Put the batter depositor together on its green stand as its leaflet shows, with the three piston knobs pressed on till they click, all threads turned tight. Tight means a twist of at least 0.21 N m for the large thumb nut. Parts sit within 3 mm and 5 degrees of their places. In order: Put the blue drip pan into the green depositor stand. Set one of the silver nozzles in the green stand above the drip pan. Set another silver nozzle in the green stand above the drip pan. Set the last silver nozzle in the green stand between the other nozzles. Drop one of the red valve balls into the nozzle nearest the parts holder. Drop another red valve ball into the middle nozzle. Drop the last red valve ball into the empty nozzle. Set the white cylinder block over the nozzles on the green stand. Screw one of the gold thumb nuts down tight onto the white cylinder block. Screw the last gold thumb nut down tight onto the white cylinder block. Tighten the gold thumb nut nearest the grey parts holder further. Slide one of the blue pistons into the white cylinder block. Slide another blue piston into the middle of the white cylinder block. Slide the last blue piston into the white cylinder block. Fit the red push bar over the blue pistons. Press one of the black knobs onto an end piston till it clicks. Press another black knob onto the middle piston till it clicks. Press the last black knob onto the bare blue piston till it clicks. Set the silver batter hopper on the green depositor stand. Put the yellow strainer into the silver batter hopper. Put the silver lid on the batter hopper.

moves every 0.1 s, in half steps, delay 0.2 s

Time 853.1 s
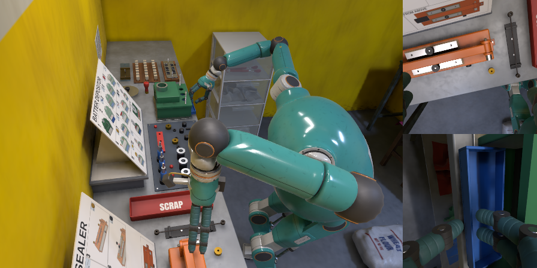C538 R503699579450586489416449481014t500484645i512515646m488515647e605631599 L507635352500600500507500600126t500575645i512426647m488426647e577599341

R541522509
R534530507500500503500
R525540507498500504500
R517542504
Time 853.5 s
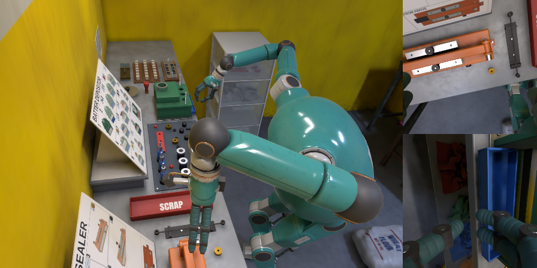C538 R511702581449585489417448482014t500484645i512515646m488515647e614634598 L507635352500600500507500600126t500575645i512426647m488426647e577599341

R507538502
R500528500e486488502
R500514500e490490501
hold
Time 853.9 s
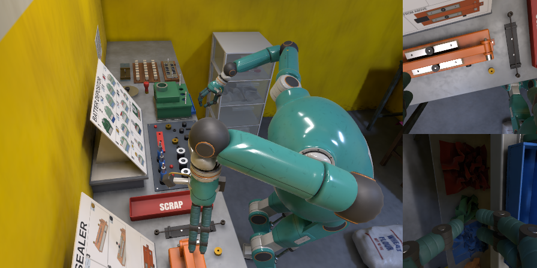C538 R514710581447584489418446482014t500484645i512515646m488515647e614633598 L507635352500600500507500600126t500575645i512426647m488426647e577599341

hold
Rt500495500i500504500m500504500
R500500500500498503500t500487500i500513500m500513500
R497500500t500480500i500521500m500521500
R496500498500500500500t500475500i500526500m500526500
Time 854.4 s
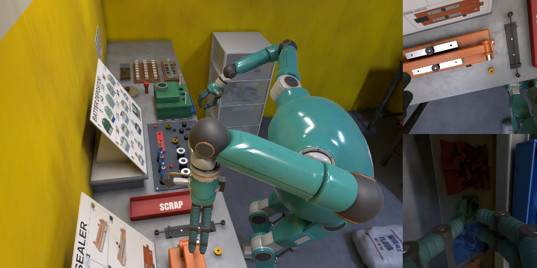C538 R514711581447584489418446482018t500482645i512517646m488517647e613633597 L507635352500600500507500600126t500575645i512426647m488426647e577599341

R493500498t500478500i500523500m500523500
R492500500
R487500498
R480500496
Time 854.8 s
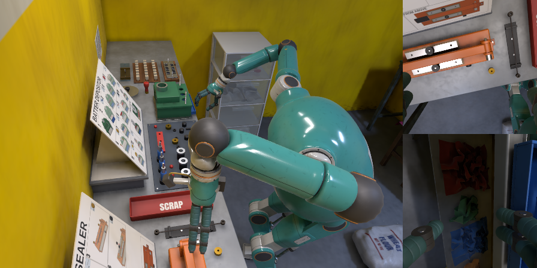C538 R513711581447584488418445482072t500455646i512544647m488544647e612632598 L507635352500600500507500600126t500575645i512426647m488426647e577599341

R478500496i500501500
R478500496
R478498493
R476498495
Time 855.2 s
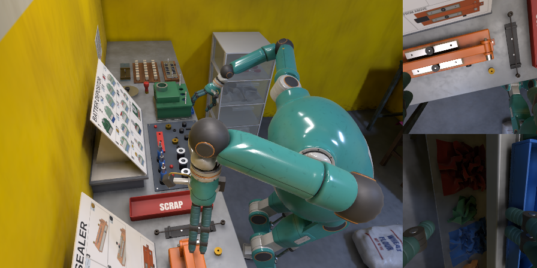C538 R508711580447584488418446482080t500451646i512548647m488548647e607631598 L507635352500600500507500600126t500575645i512426647m488426647e577599341

R478500496
R480500496
R487500498
hold
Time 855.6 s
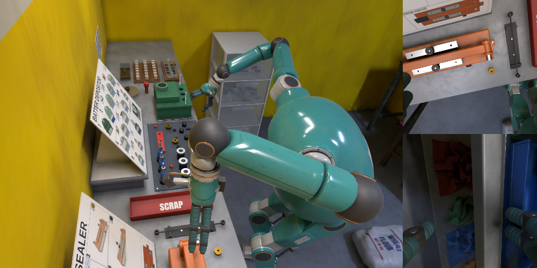C538 R504711579447584488418446482080t500451646i512548647m488548647e601630599 L507635352500600500507500600126t500575645i512426647m488426647e577599341

hold
hold
hold
R521492502t500504500i500496500m500496500
R541478506t500512500i500488500m500489500
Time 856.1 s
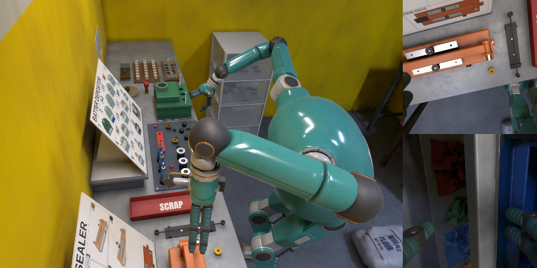C538 R503711579447584488418445482080t500451646i512548647m488548647e601630599 L507635352500600500507500600126t500575645i512426647m488426647e577599341

R548452496503496497500m500489500
R543430476506492492500t500509500i500488500m500488500
R528420442509490489500t500501500i500499500m500499500
R511422408510486488500t500506499i500495499m500495499
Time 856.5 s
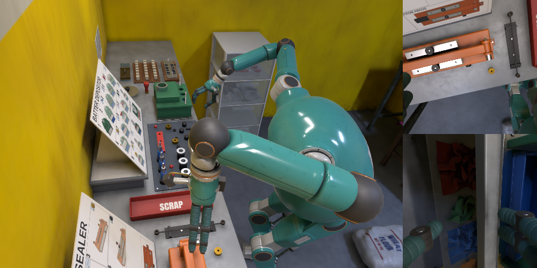C538 R512701578449585489417448478058t500462646i512537647m488537647e613632597 L507635352500600500507500600126t500575645i512426647m488426647e577599341

R495436388512484484500t500503500i500496500m500496500
R482450378512482481500t500505500i500495500m500495500
R471462371511482482500t500503500i500498500m500498500
R467468370511480482500t500512497i500491498m500491498
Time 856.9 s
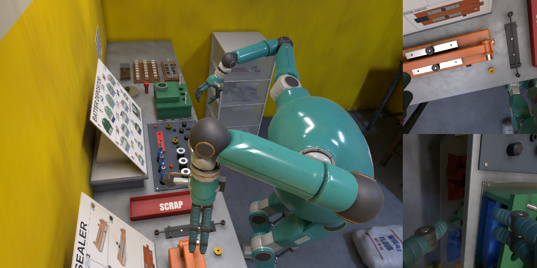C538 R513688555460591492416460464049t500466645i512532647m488532647e600627598 L507635352500600500507500600126t500575645i512426647m488426647e577599341

R464476370511478479500t500503500i500497500m500497500e339454458
R463480371509478481500t500509499i500492499m500492499e343452436
R460482371509480481500t500495502i500503501m500503501e353452418
R460488371509480481500
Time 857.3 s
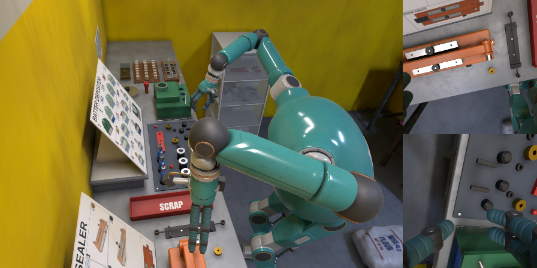C538 R505681524477597495418478447034t500475644i512525646m488526646e567618589 L507635352500600500507500600126t500575645i512426647m488426647e577599341

R458492372508478482500t500494501
R458496372505480482500m500502500e393486387
R460502379504482483500e410494385
R463506390502484487500e429502394
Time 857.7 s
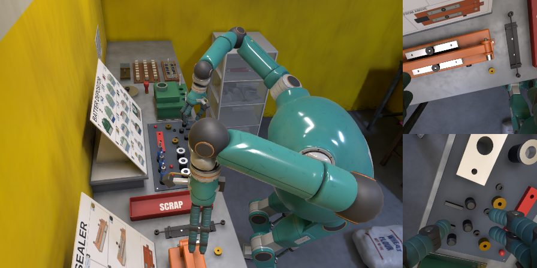C538 R498680499490599498424491436044t500469646i512529647m488530647e539612566 L507635352500600500507500600126t500575645i512426647m488426647e577599341

R470512411502488490500
R477514431500492494500
R484522453500494497500
R490524471500496497500
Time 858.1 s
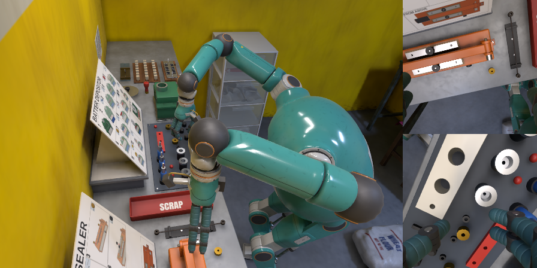C538 R492683478499600500430499428044t500469646i512529647m488530646e527614546 L507635352500600500507500600126t500575645i512426647m488426647e577599341

R495518486
hold
hold
hold
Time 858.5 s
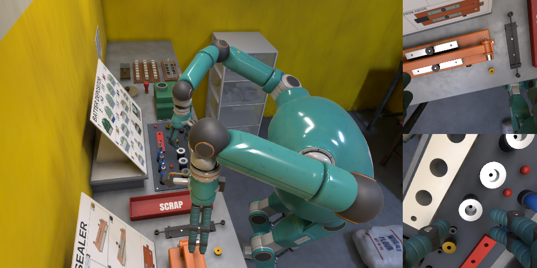C538 R491686475500600500431500428044t500469646i512529647m488530646e524616541 L507635352500600500507500600126t500575645i512426647m488426647e577599341

hold
R501518501
R501538501501500501500
R500544500
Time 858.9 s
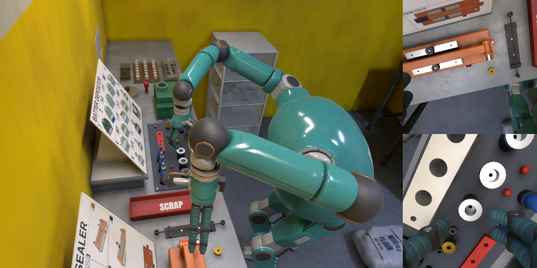C538 R491687475500600500431500428044t500469646i512529647m488530646e524617542 L507635352500600500507500600126t500575645i512426647m488426647e577599341

R500536500e494512497
R500528500e497506497
R500522500
R500514500
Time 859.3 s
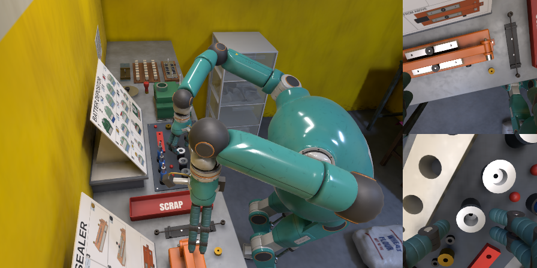C538 R491695475500600501431500428044t500469646i512529647m488530646e523620541 L507635352500600500507500600126t500575645i512426647m488426647e577599341

hold
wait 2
Rt500505500i500495500m500495500
hold
Rt500505500i500495500
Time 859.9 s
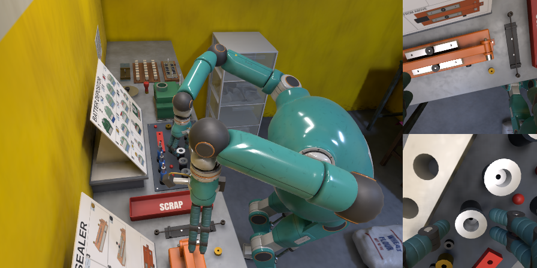C538 R491697475500600501431500428044t500469646i512529647m488530646e522621541 L507635352500600500507500600126t500575645i512426647m488426647e577599341

Rt500505500i500495500m500495500
Rt500505500i500495500m500495500
Rt500505500i500495500
Rt500501500i500500499m500495500
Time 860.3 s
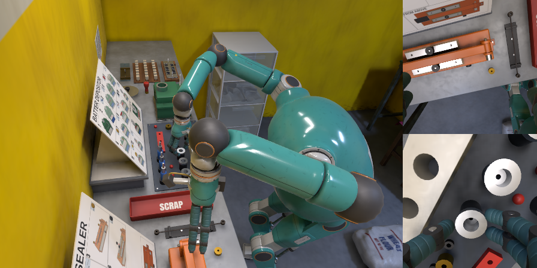C538 R491697475500600501431500428032t500475646i512523647m488524646e522621541 L507635352500600500507500600126t500575645i512426647m488426647e577599341

Rt500504498i500497499m500498499
Rt500510497i500493498m500494498
Rt500514495i500490497m500492497
Rt500510497i500492498m500493498
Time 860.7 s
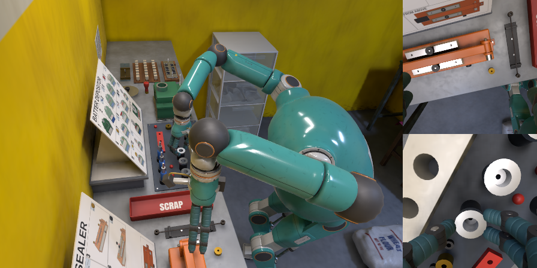C538 R491697475500600501431500428028t500477645i512522646m488522646e522621541 L507635352500600500507500600126t500575645i512426647m488426647e577599341

hold
Rm500492498
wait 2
R500482500
R500462500
R500442500
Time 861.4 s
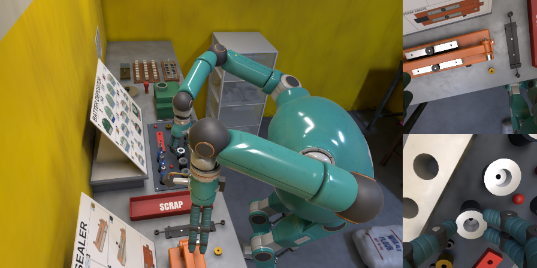C538 R491696475500600501431500428027t500478645i512522646m488522646e523620541 L507635352500600500507500600126t500575645i512426647m488426647e577599341

R501430504500498500500
R499412523500488500500e522462518
R497402547500476500500e528460531
R495412578499468499500e536472557
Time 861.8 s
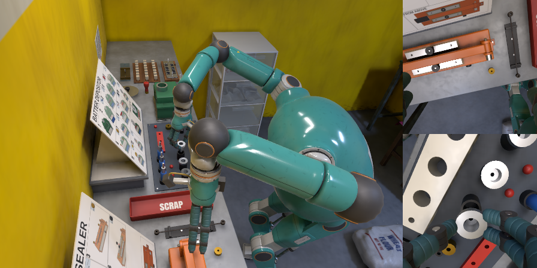C538 R491683476499600500432500426027t500478645i512522646m488522646e526614543 L507636352500600500507500600126t500575645i512426647m488426647e577599341

R496430605500462497500t500510497i500491498e541484571
R494450623501456499500t500511497m500491498e546496580
R492462627501452499500t500512496i500490497m500490497
R492472630501450499500t500514495i500489496m500489496
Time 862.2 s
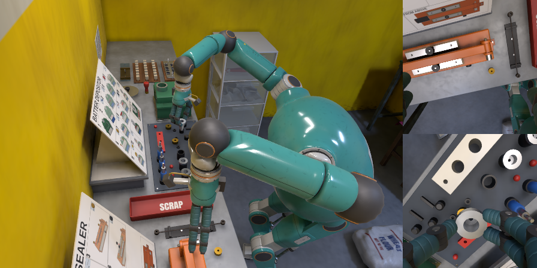C538 R489665495500600500453500412027t500478645i512522646m488522646e535610558 L507635352500600500507500600126t500575645i512426647m488426647e577599341

R493480631501450499500
R495486633501448499500i500489497e550514560
R493490634501446499500i500490497m500490497e547512551
R493494634501446499500e543514544
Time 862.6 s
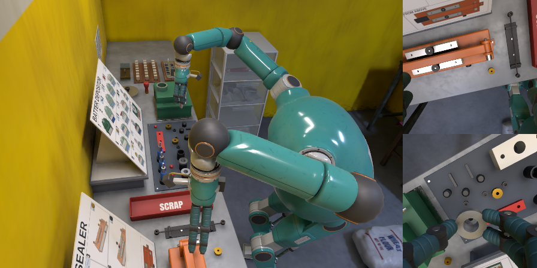C538 R487660523500600500489500401026t500478645i512521646m488521646e545613573 L507636352500600500507500600126t500575645i512426647m488426647e577599341

R493498631500448500500
R492502633500450500500
R493504631501454499500
R495510624501458499500
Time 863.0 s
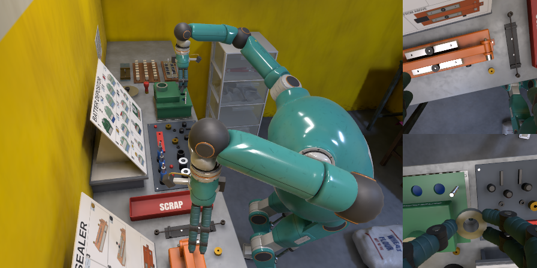C538 R485659552500600499528500404026t500478645i512521646m488521646e554617582 L507636352500600500507500600126t500575645i512426647m488426647e577599341

R495516613500464500500e512512513
R495520592500472500500e505504506
R496522572503480500500e504508504
R497526547503486500500
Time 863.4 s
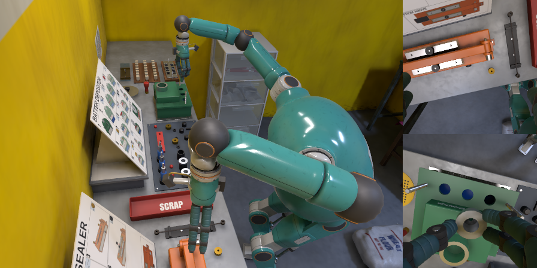C538 R484661578500600499554499416026t500478645i512521646m488521646e556620585 L507635352500600500507500600126t500575645i512426647m488426647e577599341

R499528528501490501500
R498518513501494501500
hold
hold
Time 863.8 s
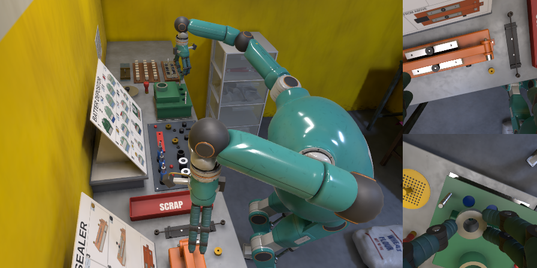C538 R483667588500600500562500422026t500478645i512521646m488521646e557622586 L507635352500600500507500600126t500575645i512426647m488426647e577599341

hold
R497522497
R496546496
R497558497
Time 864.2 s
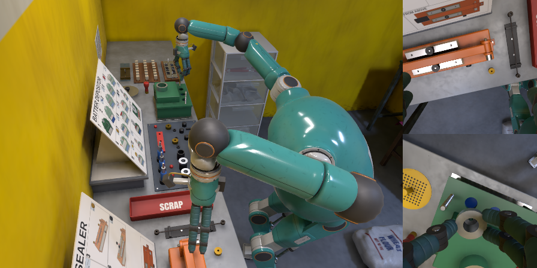C538 R483667588500600500562500422026t500478645i512521646m488521646e557623586 L507635352500600500507500600126t500575645i512426647m488426647e577599341

R499558499
R500550500
R500540500
R500530500
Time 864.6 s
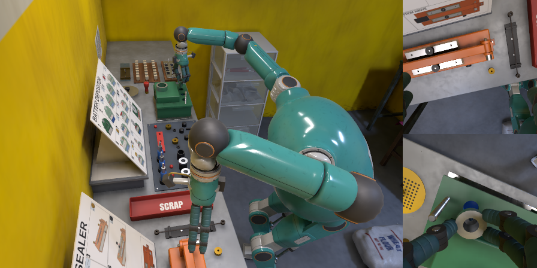C538 R482680587500600500562500422026t500478645i512521646m488521646e557627588 L507635352500600500507500600126t500575645i512426647m488426647e577599341

R500522500
R500512500
hold
hold
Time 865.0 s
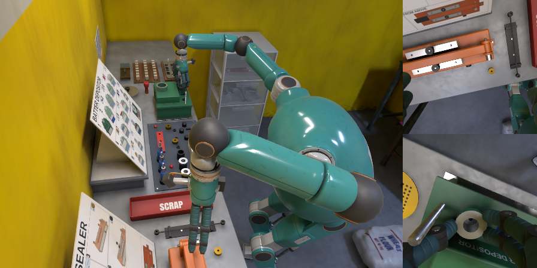C538 R482686587500600500562500422026t500478645i512521646m488521646e557628588 L507635352500600500507500600126t500575645i512426647m488426647e577599341

Rt500510497i500492498m500492498
Rt500504499i500497499m500497499
Rt500499500i500501500m500501500
Rt500498500i500502500m500502500
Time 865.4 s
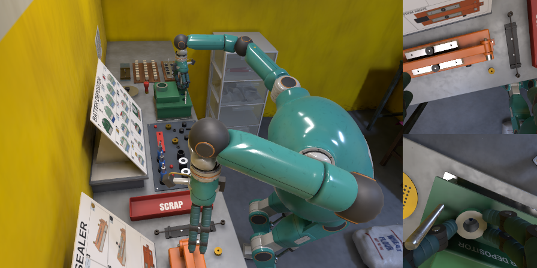C538 R482686587500600500562500422027t500478645i512521646m488522646e557628588 L507635352500600500507500600126t500575645i512426647m488426647e577599341

Rt500497500i500503500m500503500
hold
hold
Rt500499500i500501500
